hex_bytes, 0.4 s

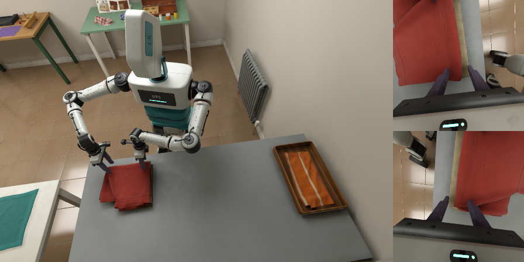R -583 1075 499, 12 99 -12, 12 -13 -98, 60. L -376 1075 524, -11 98 -14, -12 13 98, 60. Base. Camera 1143, -3 82 58, 100 4 0

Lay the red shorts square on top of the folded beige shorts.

7F774A80690E82081C8807FA8B680D6FE8077E388A800800800
